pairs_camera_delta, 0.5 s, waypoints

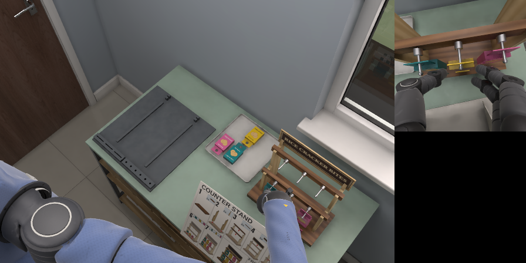R 326 295 1543, 35 22 91, 58 72 -39, 58, tips 0 -41 177, 15 43 179, -15 37 178. Base. Camera 1620, -4 -53 -85

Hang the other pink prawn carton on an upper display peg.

position x=-7 y=+3 z=-9 grip=+1 thumb thumb_x=+0 thumb_y=-1 thumb_z=+0 index index_x=+0 index_y=-3 index_z=+0 middle middle_x=+0 middle_y=+3 middle_z=+0 | base forward=+0 left=+0 turn_left=+0.0
